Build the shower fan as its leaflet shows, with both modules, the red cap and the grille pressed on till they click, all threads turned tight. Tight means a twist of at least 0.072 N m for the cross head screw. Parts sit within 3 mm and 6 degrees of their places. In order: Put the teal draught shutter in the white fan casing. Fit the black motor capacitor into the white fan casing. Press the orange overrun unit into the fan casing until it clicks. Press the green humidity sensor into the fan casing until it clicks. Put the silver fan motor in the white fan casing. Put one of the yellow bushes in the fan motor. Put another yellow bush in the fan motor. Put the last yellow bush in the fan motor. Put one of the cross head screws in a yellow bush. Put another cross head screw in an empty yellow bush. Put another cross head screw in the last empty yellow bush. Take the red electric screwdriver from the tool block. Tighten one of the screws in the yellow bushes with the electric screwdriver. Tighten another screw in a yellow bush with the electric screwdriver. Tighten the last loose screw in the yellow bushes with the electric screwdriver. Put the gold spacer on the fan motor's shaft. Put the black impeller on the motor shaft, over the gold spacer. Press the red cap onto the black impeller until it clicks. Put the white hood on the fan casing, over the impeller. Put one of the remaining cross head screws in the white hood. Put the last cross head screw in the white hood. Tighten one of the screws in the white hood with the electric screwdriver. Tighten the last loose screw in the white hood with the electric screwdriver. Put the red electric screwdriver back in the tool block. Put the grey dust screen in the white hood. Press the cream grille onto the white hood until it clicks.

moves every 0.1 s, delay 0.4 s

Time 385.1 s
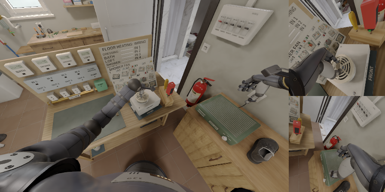C550 R613584322499600500528500596061t516509624i521585625m504585625r487585622l473587609e638552225 L495642372500600501478500402010t514471625i515436625m507455563r489457556l478458551e434618295 E508550

L500509500
L500512499
L500514500
L500517500
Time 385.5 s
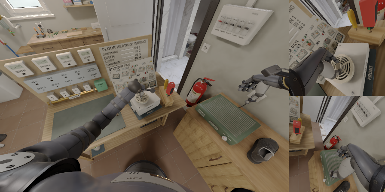C550 R613584322499600500528500596061t516509624i521585625m504585625r487585622l473587609e638552225 L495645372500600500478500402010t514471624i516436625m507455563r489457556l478458551e434619294 E508550

L499518500
L499516500
L499511500
L499506500
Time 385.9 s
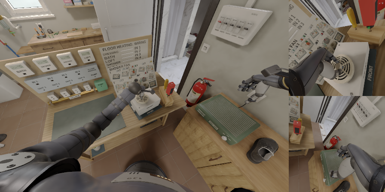C550 R613584322499600500528500596061t516509624i521585625m504585625r487585622l473587609e638552226 L496647373501600502478502402010t514471624i515437625m507455563r489457556l478458551e434620294 E508550

L500501500
L499497500500500500500
L499496499
hold
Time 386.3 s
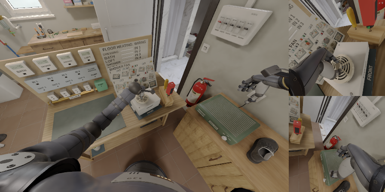C550 R613584322499600500528500596061t516509624i521585625m504585625r487585622l473587609e638552226 L496647372500600501478501402010t513471624i515436625m507455563r489457556l478458551e434620294 E508550

L500497500
hold
Lt502485496i502514496
Lt501495499i501505499
Lt500501500i500499500
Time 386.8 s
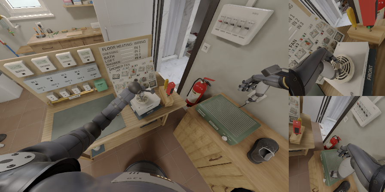C550 R613584322499600500528500596061t516509624i521585625m504585625r487585622l473587609e638552225 L495646371500600500478500402010t514471624i516436625m507455563r489457556l478458551e434620293 E508550

Lt500502500i500498500
Lt500503500i500497500
Lt500504500i500496500
Lt501504500i500496500m500501505r500502504l501502503
Lm500500506r500501504l500501503
Lm500500506r500502507l500501504
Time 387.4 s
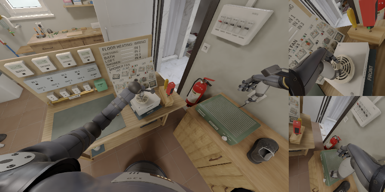C550 R613584322499600500528500596061t516509624i521585625m504585625r487585622l473587609e638552225 L495646372500600501478501402013t514473625i516434626m507455563r489457556l478458551e434619293 E508550

Li499499500m499500506
L500499499m499501505r500500503
L500491499m500500502r500500502l501502503
L500480498m500500502r500500502
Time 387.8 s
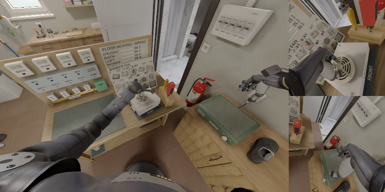C550 R613584322499600500528500596061t516509624i521585625m504585625r487585622l473587609e638552225 L495646372500600501478501402019t515477625i516430626m507456567r490459559l478459553e434619293 E508550

L500469494l501501503
L500463487r500500501
L500460480
L500460474
